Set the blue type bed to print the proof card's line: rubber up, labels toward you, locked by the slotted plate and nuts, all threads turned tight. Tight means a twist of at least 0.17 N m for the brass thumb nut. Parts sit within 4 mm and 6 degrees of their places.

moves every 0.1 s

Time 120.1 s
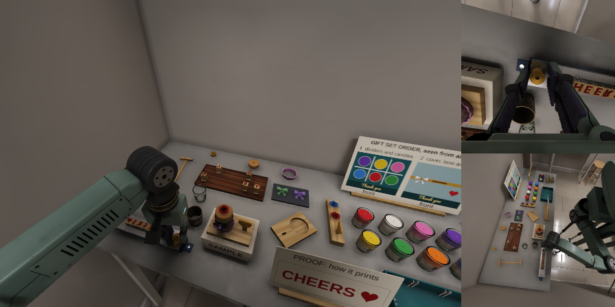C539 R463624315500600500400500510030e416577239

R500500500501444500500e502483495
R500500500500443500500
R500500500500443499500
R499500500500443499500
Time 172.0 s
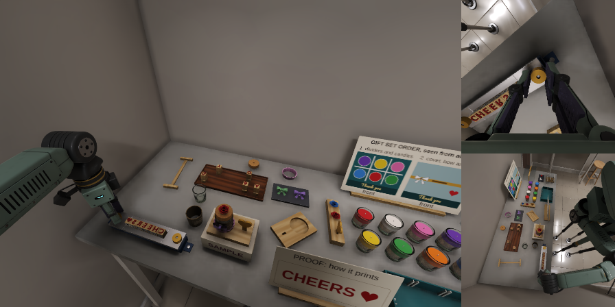C539 R415623331500600500441500581023e419558241

R499500501501557500500
R499500501501557500500
R500500501501557500500
R500500501501558500500
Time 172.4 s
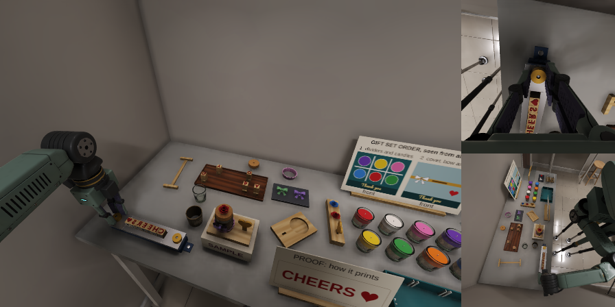C539 R415623331500600500528500596023e418562240

R500500501501558500500
R500500501501558500500
R500500500501556500500e498512500
R500500500501557500500
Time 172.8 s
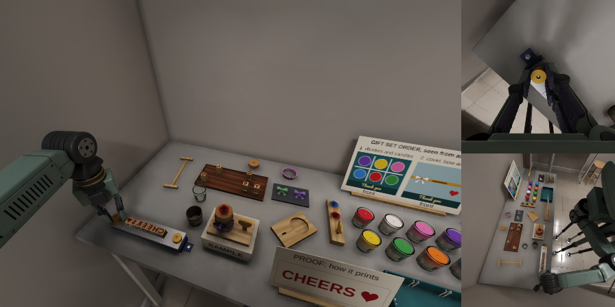C539 R415623331500600500589500545023e417566241

R500500500500557500500
R500500500500557500500
R500500500500557500500
R500500500500557500500
